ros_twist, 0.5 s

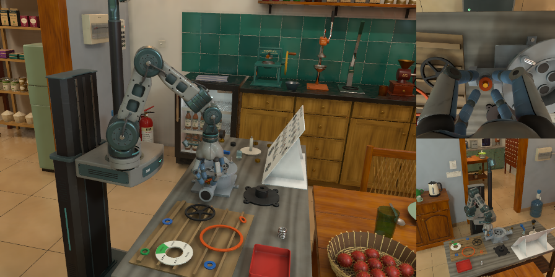R 426 8 89, 0 0 -100, 64 77 0, 43, tips 0 -32 158, 32 0 158, 0 30 158, -30 0 157. Base. Camera 816 -1187 705, -30 89 -34, 94 33 3

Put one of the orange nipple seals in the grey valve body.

twist: {linear: {x: -0.005, y: -0.001, z: 0.000}, angular: {x: 0.03, y: -0.47, z: 0.00}}
gripper: {position: 0.040}
thumb: {thumb_x: 0.000, thumb_y: 0.000, thumb_z: 0.000}
index: {index_x: -0.002, index_y: 0.000, index_z: 0.000}
middle: {middle_x: 0.000, middle_y: 0.000, middle_z: 0.000}
ring: {ring_x: 0.000, ring_y: 0.000, ring_z: 0.000}
cmd_vel: {linear: {x: 0.000, y: 0.000}, angular: {z: 0.000}}
